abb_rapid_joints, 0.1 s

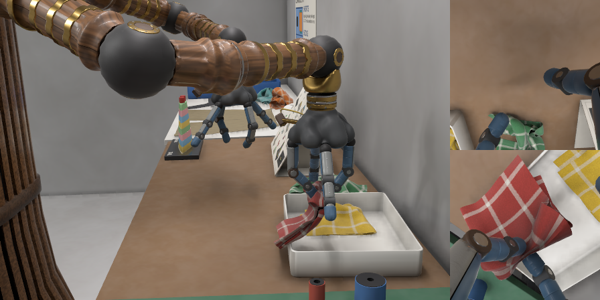R joints 41 68 -91 89 68 -88 48, 727 -195 152, -1 0 -100, 100 1 -1, 1, tips 0 -12 175, 116 0 177, 0 8 172, -129 0 171. L joints 61 76 -108 122 68 -82 15, 540 247 164, 1 0 -100, -65 76 -1, 70, tips 0 45 179, 146 0 158, 0 -45 179, -146 0 157. Torso joints 458. Base. Camera 589 -1220 522, -6 97 -26, 100 5 -4
T_ROB_R: MoveAbsJ [40.7,67.6,-91.2,88.6,67.7,-88.4,48.0], vmax, fine, tool0;
T_ROB_R: g_MoveTo 0.7;
T_ROB_R: Set_thumb [0.0,-11.8,175.2];
T_ROB_R: Set_index [115.8,0.1,177.3];
T_ROB_R: Set_middle [0.1,8.5,172.0];
T_ROB_R: Set_ring [-129.4,-0.2,170.8];
T_ROB_L: MoveAbsJ [61.0,76.4,-108.1,122.2,68.2,-82.0,15.2], vmax, fine, tool0;
T_ROB_L: g_MoveTo 70.4;
T_ROB_L: Set_thumb [0.0,45.1,179.1];
T_ROB_L: Set_index [146.0,0.1,157.6];
T_ROB_L: Set_middle [-0.2,-44.9,179.0];
T_ROB_L: Set_ring [-146.3,-0.1,157.3];
Set_torso [458.4];
Set_base [0.0,0.0,0.0];

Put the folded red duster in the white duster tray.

T_ROB_R: MoveAbsJ [39.4,67.5,-90.7,85.9,67.4,-87.5,46.7], vmax, fine, tool0;
T_ROB_R: g_MoveTo 0.0;
T_ROB_R: Set_thumb [0.0,3.9,164.6];
T_ROB_R: Set_index [115.7,0.1,177.4];
T_ROB_R: Set_middle [0.0,-10.7,158.4];
T_ROB_R: Set_ring [-130.2,-0.2,170.2];
T_ROB_L: g_MoveTo 70.2;
T_ROB_L: Set_thumb [0.0,45.2,179.1];
T_ROB_L: Set_index [145.7,0.1,158.0];
T_ROB_L: Set_middle [-0.3,-45.0,178.9];
T_ROB_L: Set_ring [-146.3,-0.1,157.5];
Set_base [0.0,-0.1,0.0];
